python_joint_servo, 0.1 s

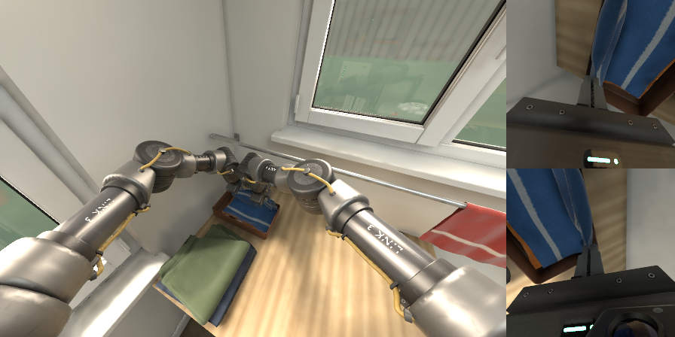R joints 83 -17 -120 37 -68 -9 85, 675 -27 129, 38 -24 -89, 81 -37 44, 3. L joints 87 4 -123 54 -42 -4 34, 738 101 129, 45 -8 -89, -81 38 -45, 2. Torso joints 796. Base. Head 3 39. Camera 136 4 743, 78 4 -63, 5 -100 0
right.servo_j([1.456, -0.305, -2.099, 0.649, -1.186, -0.149, 1.491])
right.gripper.move(0.003)
left.servo_j([1.520, 0.066, -2.143, 0.950, -0.732, -0.075, 0.597])
left.gripper.move(0.002)
torso.move(0.796)
base.move(0.000, 0.000, 0.000)
head.move(0.051, 0.680)

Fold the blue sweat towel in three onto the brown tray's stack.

right.servo_j([1.434, -0.308, -2.086, 0.654, -1.188, -0.141, 1.496])
right.gripper.move(0.006)
left.servo_j([1.507, 0.075, -2.145, 0.963, -0.757, -0.062, 0.596])
left.gripper.move(0.004)
